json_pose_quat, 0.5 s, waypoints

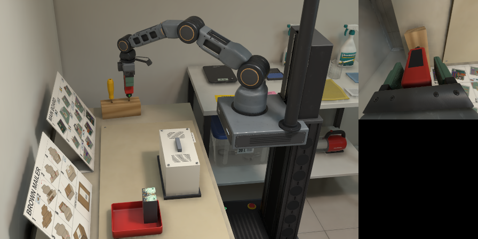R 568 -326 983, 1 0 -100, -9 100 0, 67. Base. Camera 595 1575 1920, -12 -84 -52, -99 13 2
{"arm": {"position": [0.568, -0.326, 0.983], "rotation": [0.005, -0.045, 0.999, 0.001], "gripper": 0.067}, "base": [0.000, 0.000, 0.000]}

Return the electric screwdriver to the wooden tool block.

{"arm": {"position": [0.568, -0.326, 1.000], "rotation": [0.006, -0.045, 0.999, 0.001], "gripper": 0.068}}
